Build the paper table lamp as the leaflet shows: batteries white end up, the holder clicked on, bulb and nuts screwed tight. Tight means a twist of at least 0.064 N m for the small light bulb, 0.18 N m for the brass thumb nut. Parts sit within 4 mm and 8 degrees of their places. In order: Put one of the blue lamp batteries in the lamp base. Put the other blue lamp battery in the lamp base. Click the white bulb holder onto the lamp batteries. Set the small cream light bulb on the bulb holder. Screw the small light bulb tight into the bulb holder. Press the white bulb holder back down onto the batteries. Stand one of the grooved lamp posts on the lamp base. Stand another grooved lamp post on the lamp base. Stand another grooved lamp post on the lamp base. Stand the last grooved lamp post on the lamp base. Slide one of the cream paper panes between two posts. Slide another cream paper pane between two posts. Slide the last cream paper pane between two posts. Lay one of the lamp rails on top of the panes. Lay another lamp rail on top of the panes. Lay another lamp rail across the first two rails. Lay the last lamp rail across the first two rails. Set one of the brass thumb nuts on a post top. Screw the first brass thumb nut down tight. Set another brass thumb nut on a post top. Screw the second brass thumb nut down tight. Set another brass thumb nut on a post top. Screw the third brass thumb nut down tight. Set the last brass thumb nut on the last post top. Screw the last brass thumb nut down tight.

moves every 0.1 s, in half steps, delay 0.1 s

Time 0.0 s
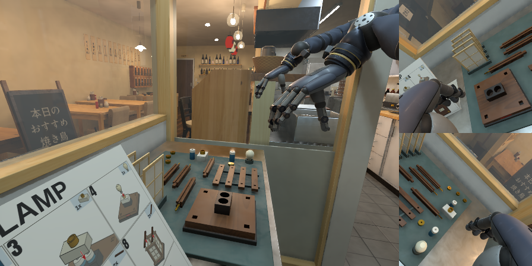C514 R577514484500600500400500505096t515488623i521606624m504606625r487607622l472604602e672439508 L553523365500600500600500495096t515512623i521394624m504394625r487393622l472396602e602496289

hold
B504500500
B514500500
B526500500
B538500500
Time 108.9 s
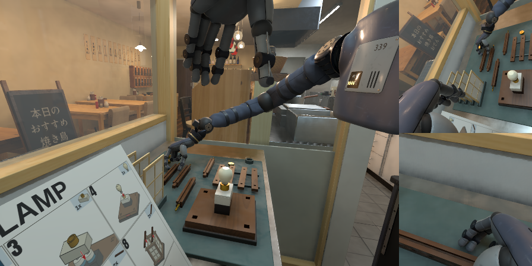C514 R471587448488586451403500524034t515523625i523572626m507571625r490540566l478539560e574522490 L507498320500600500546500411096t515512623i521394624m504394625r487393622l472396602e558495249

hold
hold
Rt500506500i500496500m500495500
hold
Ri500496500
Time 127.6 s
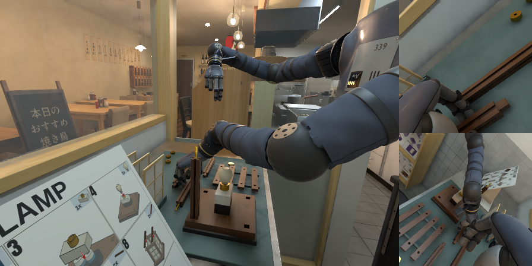C514 R515516470500600500495500400036t515522625i524572625m506572626r490541565l478539559e586490508 L489585411500600500597501476015t516468624i523438626m507438625r490460563l479460557e536526328

L500460500r500500497l500499498
L500472500
Lr500499497l500500498
hold
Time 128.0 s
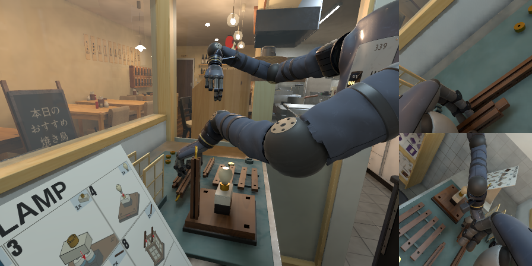C514 R515516470500600500495500400036t515522625i524572625m506572626r490541565l478539559e586490508 L489577411499600500597501476015t515468624i523439625m506439625r490460559l479459554e534524327

Lr500499498l500499498
L501496497
L509472490499502507500
L516444482497506517500r500499499l500500499e486482469
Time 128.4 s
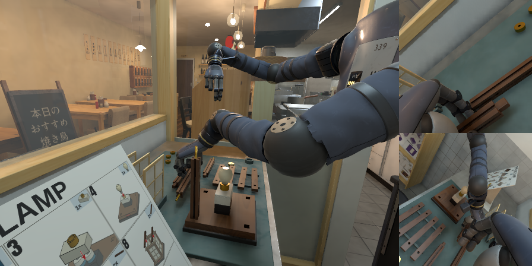C514 R515516470500600500495500400036t515522625i524572625m506572626r490541565l478539559e586490508 L489577411500600500597500476015t515468624i523439625m506439625r490459557l478458552e534524327

L523422472495508524500e480474461
L527406468493510527500e481472458
L529402467493510529500e480468461
L528402465493510529500e481462467
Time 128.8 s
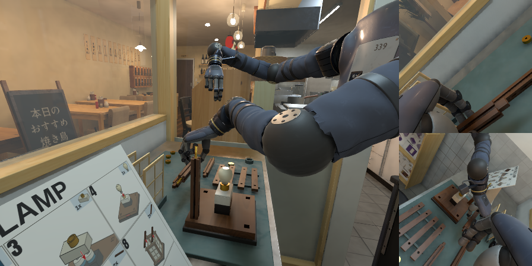C514 R515516470500600500495500400036t515522625i524572625m506572626r490541565l478539559e586490508 L493561406483598497594516471015t515468624i523439625m506439625r490458556l478458551e531519318

L530408465491512530500e483462466
L530416465490514531500e484462470
L530432465487514530500e488466473
L528446465485514531500e490468474
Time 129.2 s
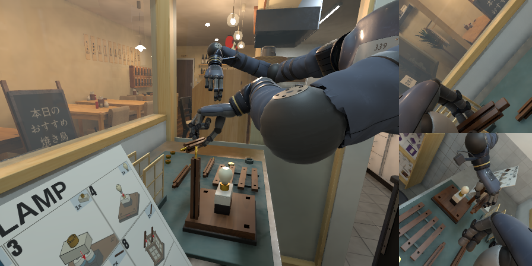C514 R515516470500600500495500400036t515522625i524572625m506572626r490541565l478539559e586490508 L499540398460591495585535461015t516468624i523439625m506439625r490458556l478458551e527511310

L528458465483514531500e491468475
L528464465483516530500t501481494r499499499
L527472468484516527500
L527478466484514527500
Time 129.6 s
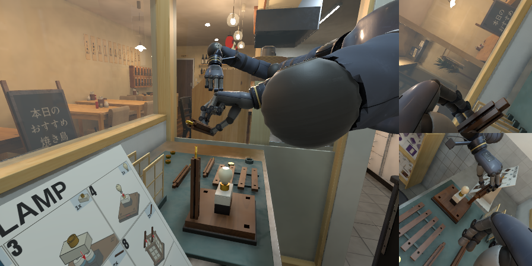C514 R515516470500600500495500400036t515522625i524572625m506572626r490541565l478539559e586489508 L504530390439578491570548447015t515468624i523439625m506439625r490458556l478458551e525504304

L527484466482516528500
L527490468481516526500
L525496467481516526500e499474474
L523500468479518527500
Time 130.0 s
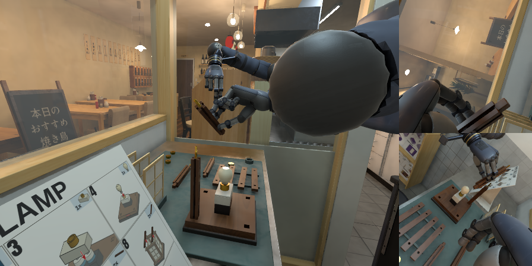C514 R515516470500600500495500400036t515522625i524572625m506572626r490541565l478539559e586489508 L510525383423562490551553433015t515469624i523439625m506439625r490457556l478458551e525500298

L526506469478518525500
L525512467479516522500
L523518468479516522500e515508460
L521522469477518523500e527524447
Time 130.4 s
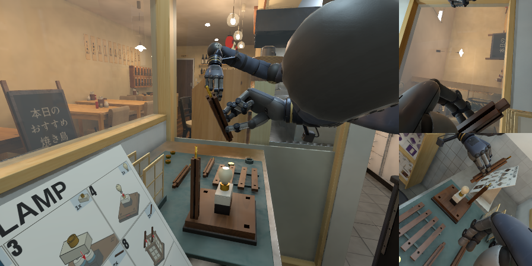C514 R515516470500600500495500400036t515522625i524572625m506572626r490541565l478539559e586489508 L515526376411545493531549419015t515469624i523439625m506439625r490457556l478458551e525495292

L521528469477518523500e535532436
L523534468477518523500e542534433
L521542469477518523500e549534432
L519548470478518521500e553530433
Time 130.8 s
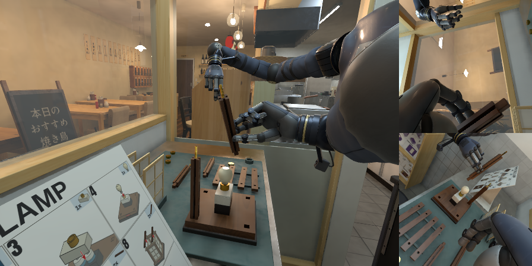C514 R515516470500600500495500400036t515522625i524572625m506572626r490541565l478539559e586489508 L519531369404527499511538408015t515469624i523439625m506439625r490457556l478458551e533502279

L519556470478520521500e559526436
L519564470477520521500e559522441
L519566470477520521500e558518448
L519566470477520521500e556516453
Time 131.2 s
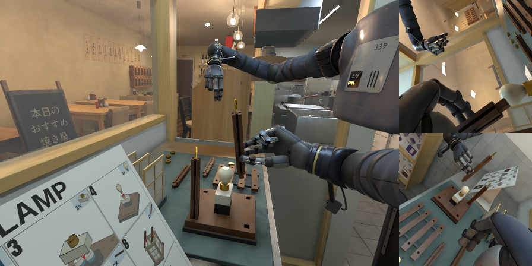C514 R515516470500600500495500400036t515522625i524572625m506572626r490541565l478539559e586489508 L524543363401512510492522403015t515469624i523439625m506439625r490457556l478458551e545508265

L519568470476518520500e553516461
L516570473480518518500t500480493i499510497e547518473
L511564480486512513500e539524485
L506556489492506508500e523526498
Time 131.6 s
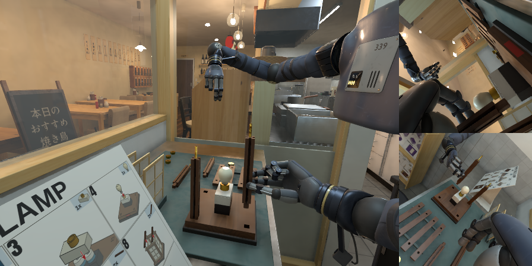C514 R515516470500600500495500400036t515522625i524572625m506572626r490541565l478539559e586489508 L528558357403499524476502403015t515469624i523439625m506439625r490457556l478458551e557512257

L503532497e508516503
hold
L498500501499500498500
hold
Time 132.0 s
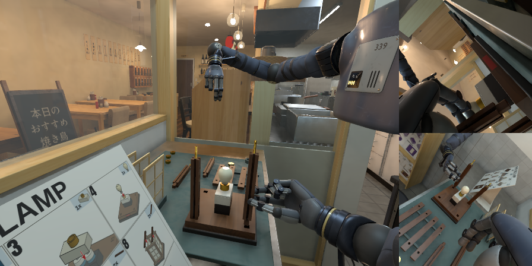C514 R515516470500600500495500400036t515522625i524572625m506572626r490541565l478539559e586490508 L529565356404496526474498404015t514469624i524439625m506439625r490457556l478458551e560516256

hold
L500500500505500498500
L501500502509500496500t502480493m500510495
hold
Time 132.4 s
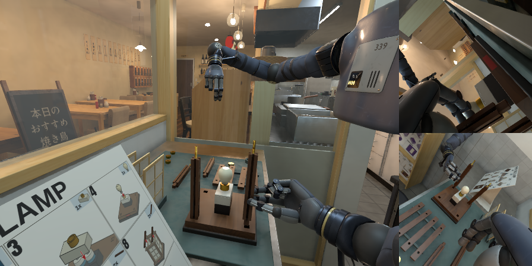C514 R515516470500600500495500400036t515522625i524572625m506572626r490541565l478539559e586490508 L529565356404497526474500404015t514469624i524439625m506439625r490457556l478458551e560516256

L500500500
hold
hold
L500506500501500497500
L500510500501498497500
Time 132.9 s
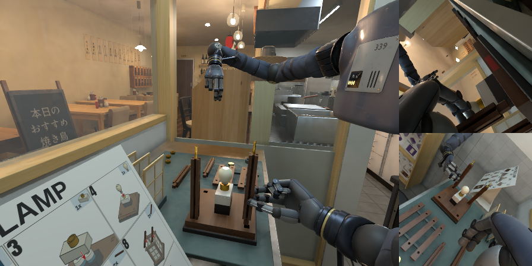C514 R515516470500600500495500400036t515522625i524572625m506572626r490541565l478539559e586490508 L529565356404498526474502404015t515469624i524439625m506439625r490457556l478458551e560516257

L500510500
L500510500
L500508500
L502510499t504480493
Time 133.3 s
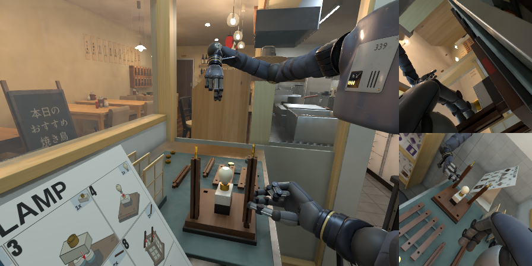C514 R515516470500600500495500400036t515522625i524572625m506572626r490541565l478539559e586489508 L529567356403499526474503403015t514468624i524439625m506439625r490457556l478458551e560517258

L499510498499500498500
hold
hold
hold
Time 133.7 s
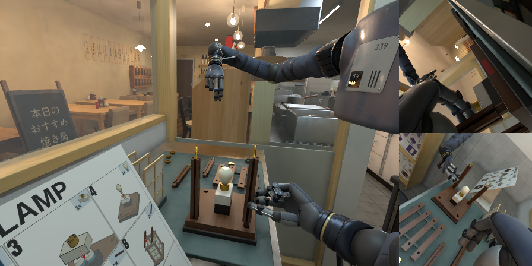C514 R515516470500600500495500400036t515522625i524572625m506572626r490541565l478539559e586489508 L529568356403498526474503403015t513469624i524439625m506439625r490457556l478458551e560518258

L499496498
L499486498t507480493
L498486501
hold
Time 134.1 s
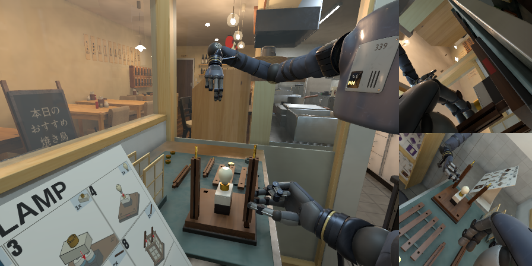C514 R515516470500600500495500400036t515522625i524572625m506572626r490541565l478539559e586490508 L529567356403499525474503403015t515469624i524439626m507439625r490457556l478458551e560517257

hold
Lt501480493m499508496
L499498498498500501500
L501498497487498499500
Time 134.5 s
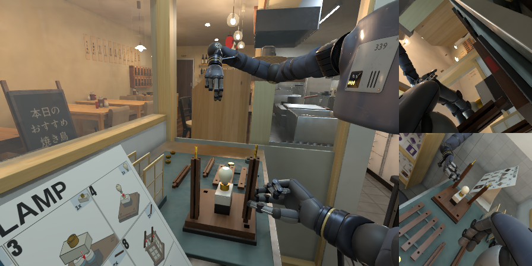C514 R515516470500600500495500400036t515522625i524572625m506572626r490541565l478539559e586490508 L529566356403499526474503403015t517469624i524438626m506440624r490457556l478458551e560516257

L502496499475498498500
L503496501481500497500
L503498501
hold
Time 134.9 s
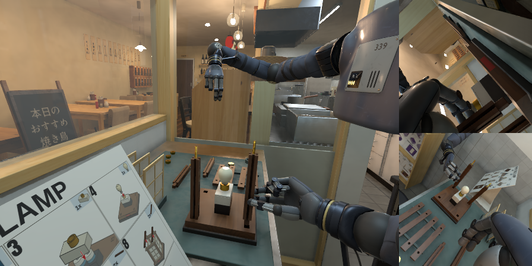C514 R515516470500600500495500400036t515522625i524572625m506572626r490541565l478539559e586490508 L529565356403503524475491403015t516468624i524438626m506439624r490457556l478458551e561514255

hold
L500502500502500499500
L500504500504500498500
L500506500
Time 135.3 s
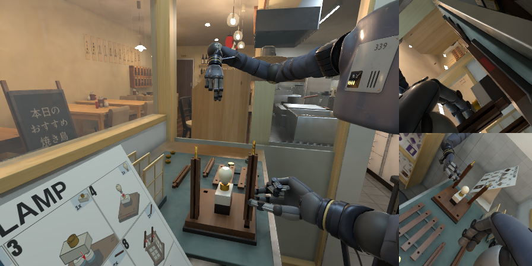C514 R515516470500600500495500400036t515522625i524572625m506572626r490541565l478539559e586490508 L529565356403504525475492403015t516468624i524438626m506439624r490457556l478458551e561514255

L500508500
L500508500
L500508500
L500508500
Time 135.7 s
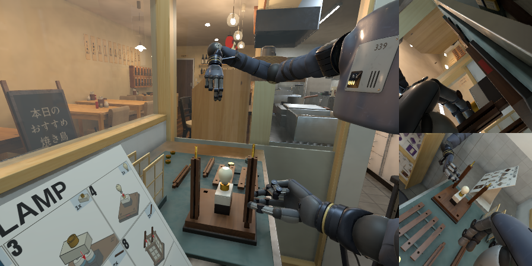C514 R515516470500600500495500400036t515522625i524572625m506572626r490541565l478539559e586490508 L529567356403504525475493403015t516468624i524438626m506439624r490457556l478458551e561515256

L500508500
hold
hold
hold
L500506500
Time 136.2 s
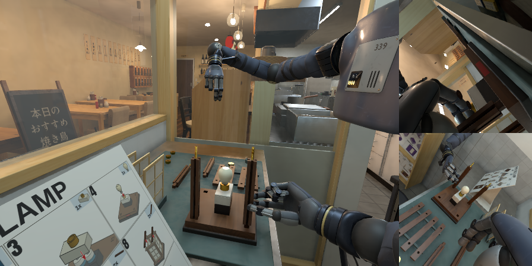C514 R515516470500600500495500400036t515522625i524572625m506572626r490541565l478539559e586490508 L529568356403504525475493403015t516468624i524438626m506439624r490457556l478458551e561516256

L500512500e492504508
L500514500
L500512500t501480493i498511496m500508497
L500508500
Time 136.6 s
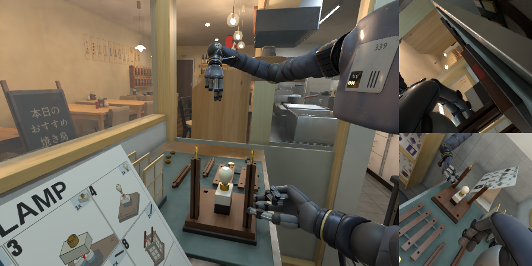C514 R515516470500600500495500400036t515522625i524572625m506572626r490541565l478539559e586490508 L529571356403504525475493403015t516468624i524438626m506439624r490457556l478458551e560517257

hold
hold
R500500500 L500502500
R497502499500504500500i500499500m500499500 Lt502485496i499509498m499506498
R489516490497514497500 Lt501495499i500503499m500502499
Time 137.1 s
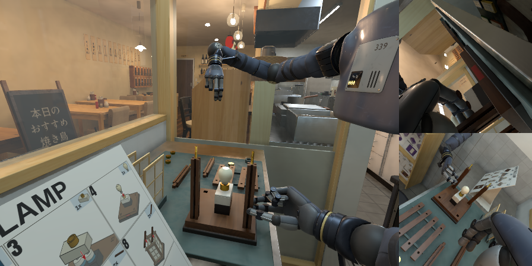C514 R515516470500600500495500400036t515522625i524572625m506572626r490541565l478539559e586490508 L529571356403504525475493403015t515468624i523438626m506439625r490457556l478458551e560517258

R479532478493526494500 Lt500501500i500499500m500499500
R475540474490532493500 Lt500502500i500498500m500498500
R474540472490534493500 L502500499t500503500i500497500m500497500
R474540472490536493500 L520494496t500503500i500496500m500496500
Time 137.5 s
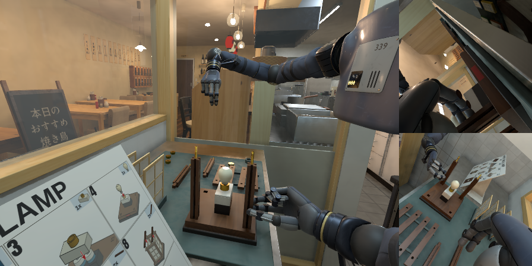C514 R511522466503600495478496402035t515522625i524571625m506571626r490541565l478539559e586491508 L529572356403504525475493403019t515471625i524437626m506438625r490457556l478458551e560517258

R476540471490536493500 L537486490t500507500i500492500m500491500r500502504l501502502
R476542471490534493500 L546472486r500501503l501503503
R476542471489534494500 L547456488r500502507l500501504e541488469
R474540472489534494500 L530438493r500501504l500501503
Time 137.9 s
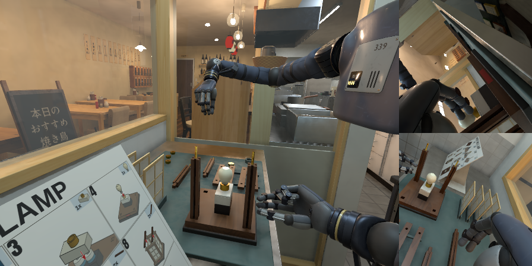C514 R506531459507599487453491412035t515522625i524571625m506571626r490541565l478539559e587494507 L536568354403504525475493403033t515477625i524429626m506429625r490459558l478460553e563516255

R475540474490536493500 L512428497
R475542474491536495500 L502436499r500500502l501500502
R474542472491534495500 L498454501l501500502
R476542471490534493500 L500476500r500500502
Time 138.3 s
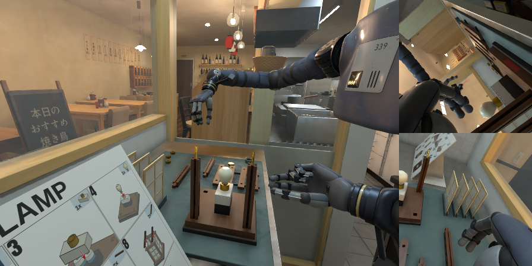C514 R500540453507597477430488429035t515522625i524571625m506571626r490541565l478539559e587498507 L540554353403504525475493403036t515478625i524428626m506428625r490460563l478461556e570511248

R477542473490534493500 L500492500r500500502l500500502
R477540473490534493500 Lr500500502
R476540471490536493500 Ll500500502
R476542471490536493500 Ll501500501
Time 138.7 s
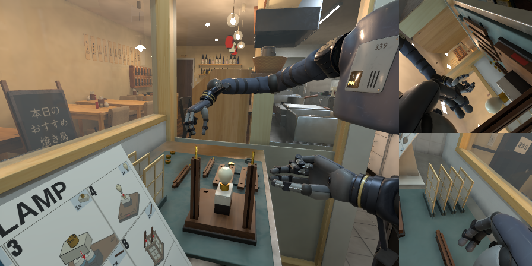C514 R495549446505595468414488450035t515522625i524571625m506571626r490541565l478539559e585502505 L540551353403504525475493403036t515478625i524428626m506428625r490460565l478461559e570509247

R476542471490534493500
R475542474490534493500
R477542473490536493500
R477542473492536492500
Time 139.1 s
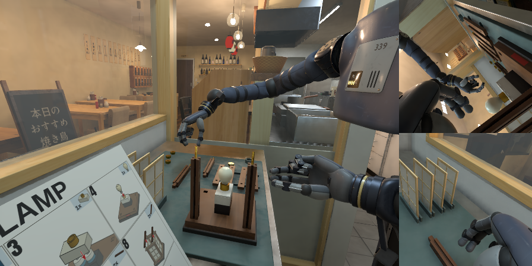C514 R489559440501592460403491476035t515522625i524571625m506571626r490541565l478539559e582507502 L540551353403504525475493403036t515478625i524428626m506428625r490460566l479461560e570509247

R476542471490536493500
R476540471490536493500e483540472
R479540472490536493500
R478538475493534494500
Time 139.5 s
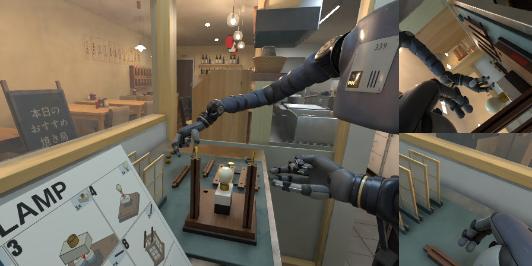C514 R484568433494589454400496503035t515522625i524571625m506571626r490541565l478539559e579515497 L540551353403504525475493403036t515478625i524428626m506428625r490460566l479461560e570509247

R481536478493530494500
R489520485495518498500
R496506495
hold
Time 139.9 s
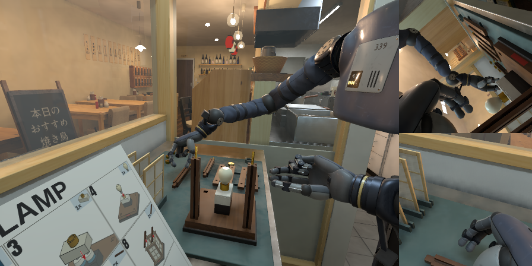C514 R480575428488586451403500524035t515522625i524571625m506571626r490541565l478539559e577525490 L540551353403504525475493403036t515478625i524428626m506428625r490460566l479461560e570509247

hold
R502526499501500497500
R502552499
R502558499
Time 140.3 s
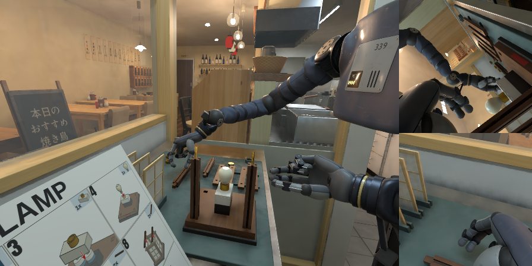C514 R480577429488587452403500524035t515522625i524571625m506571626r490541565l478539559e577525489 L540551353403504525475493403036t515478625i524428626m506428625r490460566l479461560e570509247

R500550500
R500528500
hold
R503504501m500501500
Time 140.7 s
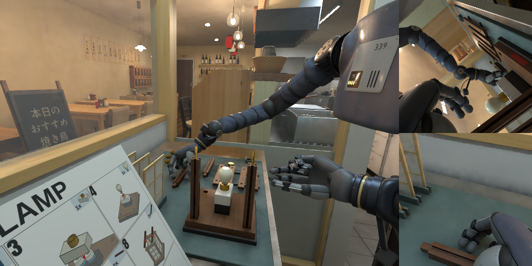C514 R479587428488587451403500524034t515522625i524571625m506571625r490541565l478539559e577529486 L540551353403504525475493403036t515478625i524428626m506428625r490460566l479461560e570509247

hold
Rt500505500i500495500m500495500
Rt500506500
Rt500506500i500494500
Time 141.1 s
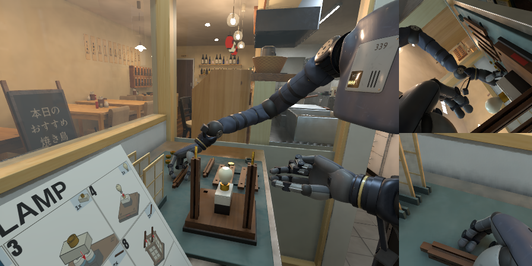C514 R480587428488587452403500524031t515524625i524569626m507570626r490541565l478539559e577529486 L540551353403504525475493403036t515478625i524428626m506428625r490460566l479461560e570509247

Rt500506500i500494500m499494500
Rt500505500i500494500m499494500
Rt500505500i500494500m499493500
Rt500501500i500499500m499492499
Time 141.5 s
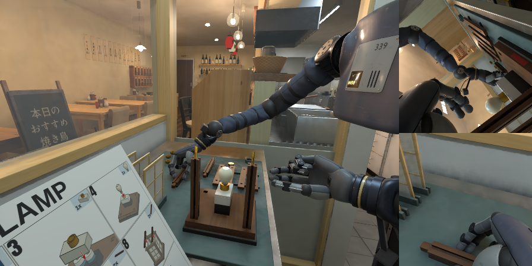C514 R479587429488587452403500524021t515530625i524563626m507568627r490541565l478539559e577529486 L540551353403504525475493403036t515478625i524428626m506428625r490460566l479461560e570509247

Rm500492498
Rm500492499
Rt500501499m500493499
Rt500510497i499494498m499497498
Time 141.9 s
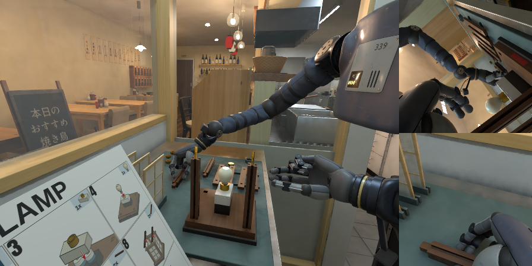C514 R479587429488587452403500524018t515529625i524563626m507562626r490541565l478539559e577529486 L540551353403504525475493403036t515478625i524428626m506428625r490460566l479461560e570509247

Rt501518494i499491497m499494496r500500497l501500498
R504502498t502523492i498488496m499491495
R502488499r500500497l501501497
R500474500t502518494i498490497m499492497r500500497
